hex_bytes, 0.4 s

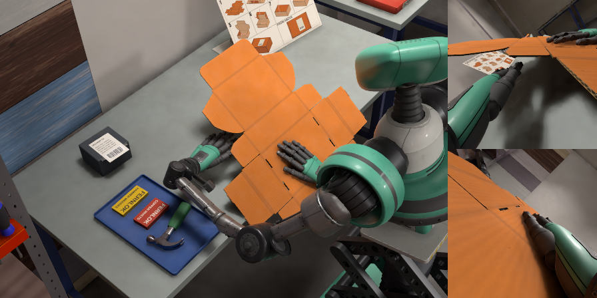R 113 1394 1291, -77 38 51, -40 -91 7, 29, tips 54 104 74, 27 144 96, 4 153 101, -18 145 97, -40 123 85. L -98 1336 1265, 28 88 39, -52 48 -71, 28, tips 56 -104 74, 26 -141 100, 4 -153 102, -18 -145 98, -40 -123 85. Base. Camera 2140, -5 70 71, 100 6 0

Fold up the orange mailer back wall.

8097C17ED8FD83580EADE82C7EF8048008008008008008008008008008008008008564ED95E7E585D89DB55800800800800800800800800800800800800800800800800800800
